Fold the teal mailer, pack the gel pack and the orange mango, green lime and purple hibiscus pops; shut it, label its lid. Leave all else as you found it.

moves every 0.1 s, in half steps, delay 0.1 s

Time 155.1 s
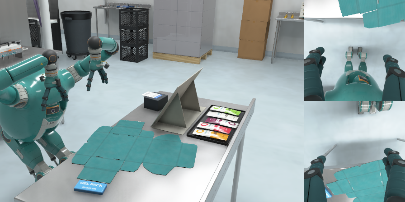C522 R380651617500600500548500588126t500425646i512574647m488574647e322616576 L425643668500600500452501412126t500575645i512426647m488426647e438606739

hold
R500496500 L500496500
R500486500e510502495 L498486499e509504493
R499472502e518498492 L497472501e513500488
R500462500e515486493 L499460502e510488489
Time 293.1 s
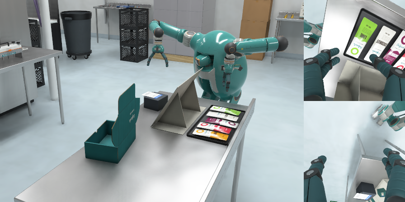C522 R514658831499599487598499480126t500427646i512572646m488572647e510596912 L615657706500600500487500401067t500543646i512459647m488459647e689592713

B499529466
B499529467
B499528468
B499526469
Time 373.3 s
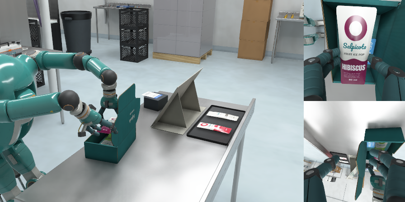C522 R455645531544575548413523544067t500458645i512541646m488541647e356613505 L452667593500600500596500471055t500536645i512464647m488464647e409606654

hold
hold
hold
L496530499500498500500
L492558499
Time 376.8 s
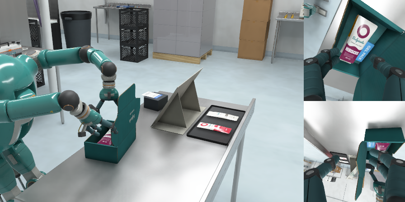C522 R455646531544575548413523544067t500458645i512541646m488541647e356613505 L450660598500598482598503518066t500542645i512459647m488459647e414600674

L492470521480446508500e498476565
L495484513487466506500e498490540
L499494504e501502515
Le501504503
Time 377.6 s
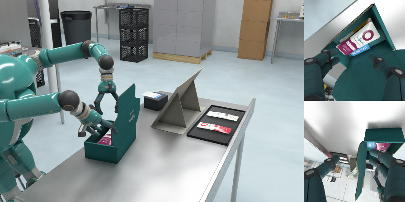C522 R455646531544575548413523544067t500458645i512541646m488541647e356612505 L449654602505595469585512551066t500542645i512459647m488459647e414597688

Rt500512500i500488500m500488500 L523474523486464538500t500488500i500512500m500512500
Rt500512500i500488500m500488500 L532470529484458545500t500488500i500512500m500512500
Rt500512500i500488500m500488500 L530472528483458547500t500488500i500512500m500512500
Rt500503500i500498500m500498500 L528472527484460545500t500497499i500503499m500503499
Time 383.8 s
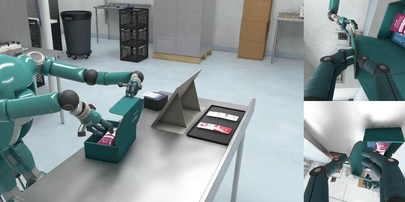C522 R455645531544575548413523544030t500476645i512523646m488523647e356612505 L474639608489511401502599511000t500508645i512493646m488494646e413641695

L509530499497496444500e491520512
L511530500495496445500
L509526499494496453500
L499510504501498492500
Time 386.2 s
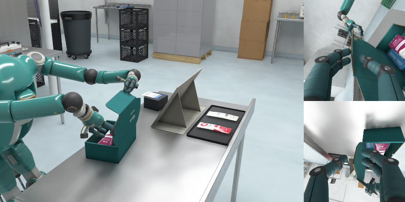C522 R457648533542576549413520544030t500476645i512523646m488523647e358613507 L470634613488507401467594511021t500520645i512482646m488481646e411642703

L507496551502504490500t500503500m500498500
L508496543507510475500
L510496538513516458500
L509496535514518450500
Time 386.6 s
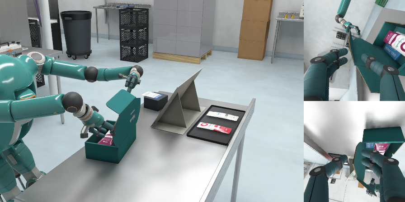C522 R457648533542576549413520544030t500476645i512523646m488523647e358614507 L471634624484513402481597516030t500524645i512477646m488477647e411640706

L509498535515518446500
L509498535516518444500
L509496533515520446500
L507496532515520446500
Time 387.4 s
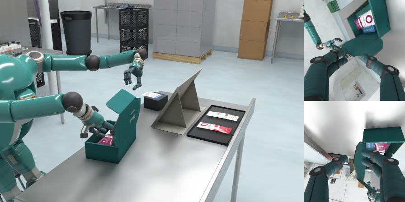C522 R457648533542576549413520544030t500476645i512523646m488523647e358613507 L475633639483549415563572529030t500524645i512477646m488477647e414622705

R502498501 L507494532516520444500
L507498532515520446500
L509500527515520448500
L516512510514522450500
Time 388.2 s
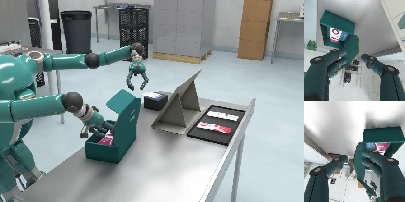C522 R457648533542576549413520544030t500476645i512523646m488523647e358614507 L483640643503572431600502506030t500524645i512477646m488477647e413620709

L536546447514532462500
L522528468509520476500
L507510488
hold
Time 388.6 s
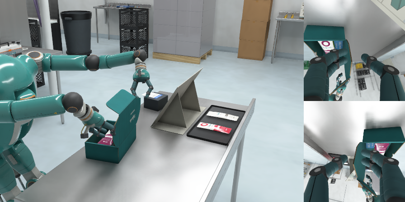C522 R457648533542576549413520544030t500476645i512523646m488523647e358614507 L489647634507576436597480487030t500524645i512477646m488477647e416619696

L499500502
R500504500t500503500i500496500m500496500 L499504497t500496500i500504500m500504500
R505516510t500504500i500495500m500495500 L494522483t500495500m500505500
R509528522t500504500m500495500 L486544469t500495500i500504500m500505500e497528509
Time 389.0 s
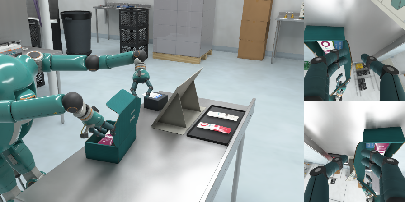C522 R457649534542576549413520545027t500477645i512521646m488522647e358614507 L488648633507576436597480487026t500522645i512479646m488479647e416620696

R511536528t500504500i500495500m500495500 L482554462t500495500i500504500m500505500
R511536528t500504500i500495500m500495500 L483550464500498500500t500495500i500504500m500505500
R511536528t500504500i500495500m500495500 L490530475t500495500i500504500m500505500
R510534525t500504500i500495500m500495500 Lt500495500i500504500m500505500
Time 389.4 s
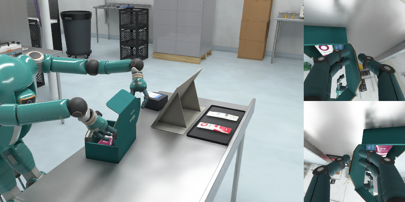C522 R459656540542576549413520544016t500482645i512516646m488516647e360617508 L485659626507577436597480487015t500516645i512484646m488484647e415627697

R505522515t500504500i500495500m500495500 Lt500495500i500504500m500505500
Rt500504500i500495500m500495500 Lt500495500i500504500m500505500
Rt500504500i500495500m500494500 Lt500495500i500505500m500505500
Rt500504500i500495500m500494500 Lt500495500i500505500m500505500
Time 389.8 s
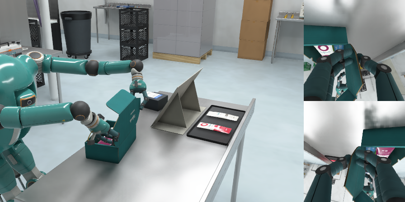C522 R460660542542576549413520544007t500486645i512511647m488511647e361620509 L485659625507576436597480488005t500511645i512487646m488489647e415627697

Rt500504500i500495500m500495500 Lt500500499i500505500m500501500
Rt500502499i500498499m500497498 L497500501500498500500t500499499i500501500m500502499
Rt500508496i500495497m500493496 L490500503501486504500t500492497i500504498m500506497
R499500502500502500500t500514493i500491495m500489494 L482500504503472510500t500486494i500508496m500510496
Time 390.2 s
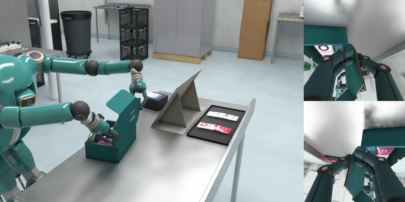C522 R460660542542576549413520544001t500489646i512507647m488507647e361620509 L484659625508576436598481489002t500510646i512491647m488492647e415628698

R490498503501514504500t500515493i500489495m500488494 L476500502503466514500t500482492i500511495m500512495
R483498506502528511500m500488494e476478483 L475498499501464515500t500484492m500513494
R479498510506534513500 L475498497501464515500
R481498512508534514500 L475498497499464515500
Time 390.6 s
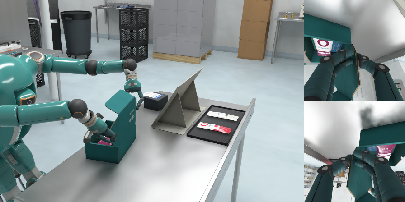C522 R458660543544578545417516553000t500490645i512506646m488507646e359618507 L480659626515579440599489511000t500507645i512492646m488492647e413629706

R482500515508534514500i500491496 L477500494499466515500i500509496m500514494
R483498517509536512500 L477498492496466516500
R482498519509536512500 L476498489495464515500
R484498522511534510500 L477498487493464514500
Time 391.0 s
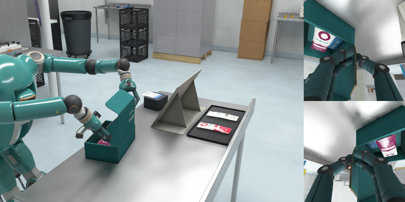C522 R454660546548580537435504576000t500490645i512505645m488507646e354614504 L475659625523580445592501540000t500507645i512493646m488492647e412630710

R487498523512534509500 L478498484493464512500
R489500524512536509500 L481500482491466512500e500496506
R491500524512536507500e498484499 L482500481490466511500
R493500525515534505500e498486499 L482502481490464511500
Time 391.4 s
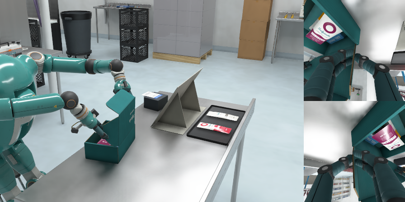C522 R451660550552580530457493590000t500491644i512505646m488507646e352611503 L471659622530579447578511562000t500507645i512493646m488492647e411630713

R496500524516534504500 L482504481487466506500
R497502525514536503500 L479508482484466498500
R495504526512534496500 L479512482482466496500
R492508527510534489500 L479514482483466494500
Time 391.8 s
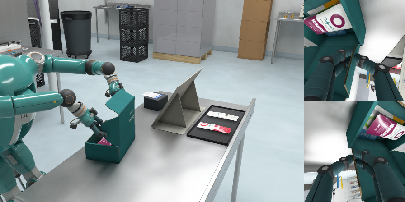C522 R450660555557579524482483597000t500491644i512505646m488507646e352609503 L466659619542575449559520578000t500506644i512492646m488492647e411632714

R492508527511534487500 L479516482486468493500
R495510526512534485500 L480520484487470489500t500487493i500511494
R496512524508532484500m500486494 L479528492488480481500
R492514521504530482500 L478538501489494472500
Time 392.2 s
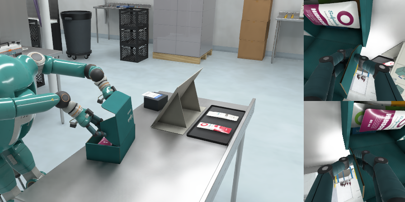C522 R448662560568572516501477597000t500491644i512505646m488507646e352611503 L463661616557567452543525587000t500506644i512491646m488492647e409638714

R488520515499520474500 L481544506490502469500
R484528509495508468500 L484550509493506468500t500488495i500513495m500515493
R482530504493498468500 L488552510498510470500
R483530500490494469500 L493550512504514472500
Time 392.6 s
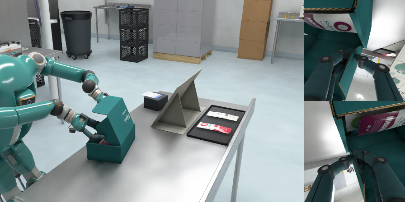C522 R445667563583556505510476597000t500491644i512505646m488507647e352620503 L458668617572545447549521584000t500505644i512491646m488491647e403650720

R486532497486488469500 L498536510504510482500
R489530494482486474500 L502522505502504494500
R492520493488490485500
hold
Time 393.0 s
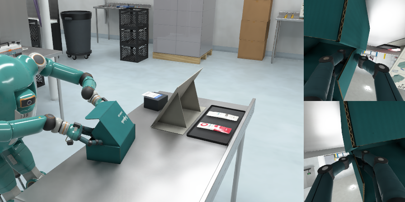C522 R442673563592539508498485599000t500491644i512505646m488507647e346631500 L457672618573537443557514581000t500505644i512491647m488491647e398655724

L506508502
R498504499499500502500
Lt500489495i500514493m500517492
R501506498t500510496i500493497m500490496
Rt500503499i500498499m500497499
Rt500499500i500501500m500501500
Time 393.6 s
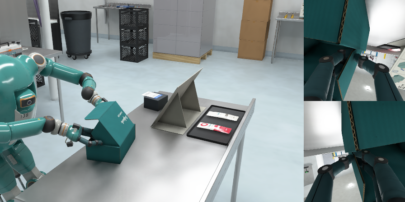C522 R442673563592538509496486599000t500491645i512506646m488507647e345631500 L457672618573537442557514581000t500505644i512491647m488491647e398655724

Rt500498500i500502500m500502500
Rt500497500i500503500m500503500
Rt500496500i500504500m500504500
Rt500490500i500512500m500512499 Lt500490496
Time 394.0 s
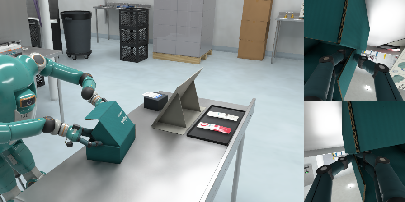C522 R442674563592538508497486599004t500488645i512509646m488510647e345632500 L457672618573537442557514581000t500505644i512491647m488491647e398655724

Rm500510499
hold
Rm500503500
R498498499
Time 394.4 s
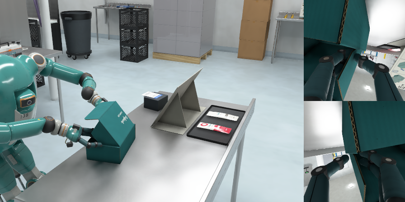C522 R442674563592538508497486599023t500479645i512519646m488520646e345632500 L457672618573537442557514581000t500506644i512491647m488491647e398655724

R488490498500494500500
R475480497500486500500i500501500
R464476500503484499500
R456478503504486499500
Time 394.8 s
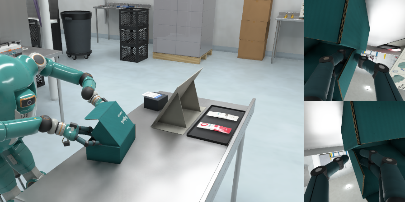C522 R438671563591538514490486599024t500479645i512520646m488520646e342629498 L457672618573537442557514581000t500506644i512491647m488491647e398655724

R456478503504488501500
R461472496500492506500
R475460470493506519500
R492450446484520532500
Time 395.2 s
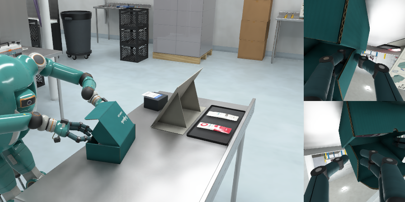C522 R429665562589541520485484598024t500479645i512521646m488520646e333621494 L457672618573537442557514581000t500506644i512491647m488491647e398655724

R512448445481526540500e520412514
R528450453484528543500e546430525 Lt500491496i500515492
R552450463492528546500e569452534
R573452475497528550500
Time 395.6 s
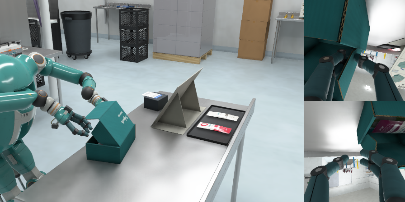C522 R432654550575566498507496600024t500479645i512521646m488520646e336604496 L457672618573537443557514581000t500506644i512491647m488491647e398655724

R581450489499526549500
R576460502502524548500
R565474515504518542500
R547494541509508535500
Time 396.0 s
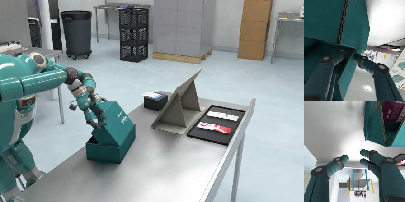C522 R449645547546588486526502597024t500479645i512521646m488520646e358598510 L457672618573537443557514581000t500506644i512491647m488491647e398655724

R533512561511500528500
R525522571513494524500
R521526576515492523500
R518528579515492523500e547514570
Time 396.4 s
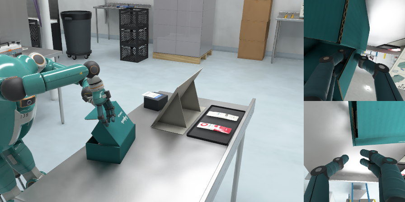C522 R455648561526596494524499597024t500479645i512521646m488520646e374599525 L457672618573537443557514581000t500506644i512491647m488491647e398655724

R516524567512494519500e538510565
R510510536507496511500
R502506507
hold
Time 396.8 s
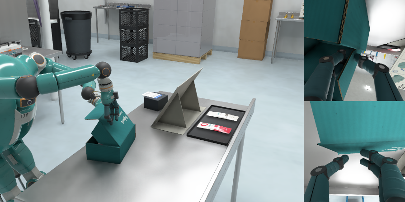C522 R457652572514599502521495598024t500479645i512521646m488520646e382601538 L457672618573537442557515581000t500506644i512491647m488491647e398655724

hold
R502502501
Lt500493497i500513493m500515493
Lt500497499i500506497m500506497
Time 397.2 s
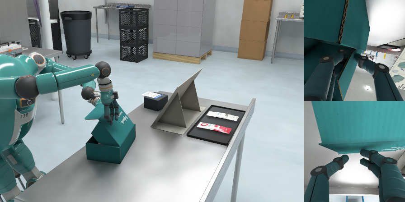C522 R457652572514599502521495598024t500479645i512521646m488520646e382601538 L457672618573537443557514581000t500506644i512491647m488491647e398655724

Lt500501500i500499500m500499500
Lt500502500i500498500m500498500
Lt500503500i500497500m500497500
L504504501502500501500t500504500i500497500m500497500
Lt500511500i500490499m500491499
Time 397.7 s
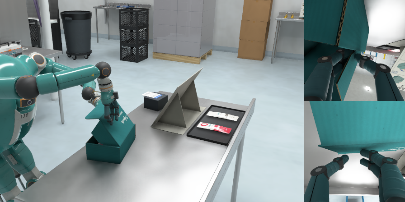C522 R457652572514599502521495598024t500479645i512521646m488520646e382601538 L458673618573538443556514581004t500509645i512488647m488488647e398655724

Lt500511501i500492500
Lt500509501i500494500
Rt500500501
L500500500m500499500
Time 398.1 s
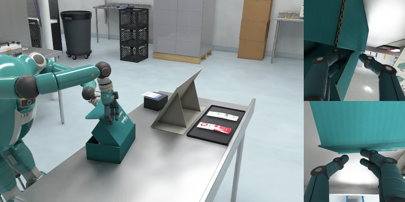C522 R457652572514599502521495598024t500479645i512521646m488520646e382601538 L458673618573538443556514581023t500520645i512480647m488480646e398655724

L487496500500496500500
Ri500500501 L470490500500492500500t500501500
L460488498500488500500
L460486500500488500500
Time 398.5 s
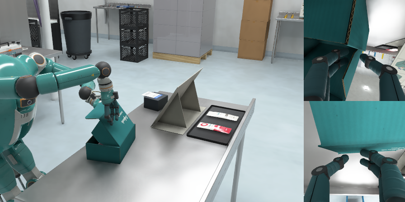C522 R457652572514599502521495598024t500479646i512520647m488520646e382601538 L454671618575538446553514584024t500521646i512480647m488479646e397656723

L458484504498496499500
L453480506497506501500
L451474512499512504500
L450468516501512509500
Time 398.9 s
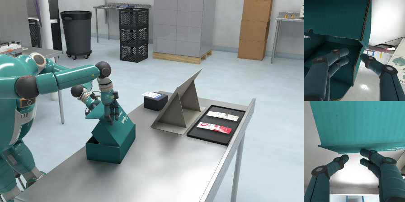C522 R457652572514599502521495598024t500479646i512520647m488520646e382601538 L446668619576538447552515584025t500522646i512480647m488479646e396658724

L449450522511510521500
L449432528526506533500
L456426516534502542500
L467428492533496548500
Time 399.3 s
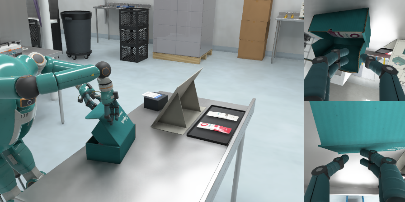C522 R457652572514599502521495598024t500479646i512520647m488520646e382601538 L433656625563557448555515582025t500522646i512480647m488479646e400644728

Ri500501500 L488432457529490549500
L507438424525484549500
L517454406515482548500
Ri500501500 L522472406503484544500
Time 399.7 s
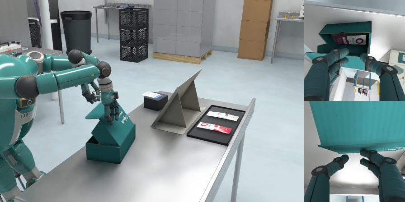C522 R457652572514599502521495598024t500479646i512520647m488520646e382601538 L431644617544582464544515589025t500522646i512480647m488479646e414625706

L526490411494488540500
L530502417484492537500
L524506441485494524500
L512504472
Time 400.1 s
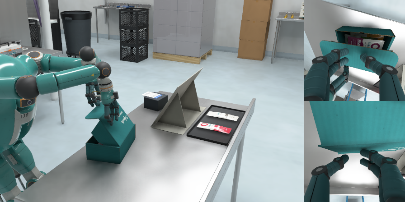C522 R457652572514599502521495598024t500479646i512521647m488520646e382601538 L436642595517592464527531591025t500522646i512480647m488479646e416622683

L504500495497500501500
hold
hold
R498500499500502500500 L501502503499502497500
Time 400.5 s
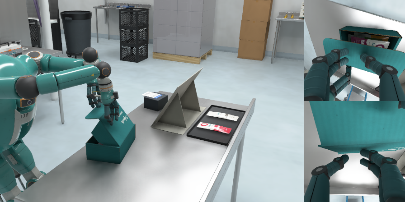C522 R457652572514599502521495598024t500479646i512520647m488520646e382601538 L437642593515591462526533591025t500522646i512480647m488479646e416622681

R494502498500504500500 L504504506498508499500
R492504499 L500514506501508498500
R491506501 L492528505499504496500
R490506503 L485538505497500490500
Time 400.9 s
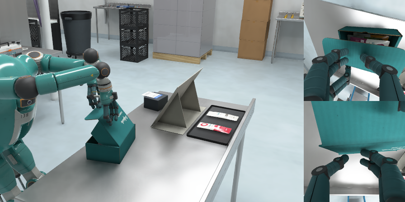C522 R456652572515599502523495597025t500479646i512521647m488520646e381601537 L437644594515591461531533589024t500521645i512480647m488479646e416624682

R490506503i500499500 L485542505497500486500
R490506503 L489540502497500484500
R490508503 L491536501497500484500
R490508503 L496534501497500486500t500502501
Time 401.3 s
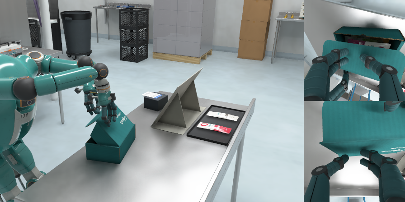C522 R454654573515599502523495597025t500479646i512521647m488520646e381602535 L434652595524588459534532589024t500521645i512480647m488479646e416630687

R491508501 L497534501497500486500
R491508501 L500532500497500486500
R491510501 L500530500496500488500t500503501
R490510503 L503530499496500488500
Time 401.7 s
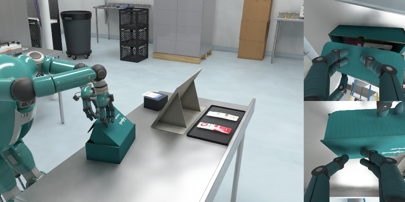C522 R452656573515599502523495597024t500479646i512521647m488520646e380602533 L433659595534584457537530588024t500521645i512480647m488479646e415635690

R490510503 L504530499497500486500
R491510501 L506528500497500486500
R491510501 L506524500498500489500t500503501
R491512501 L504520499499500491500e497506508
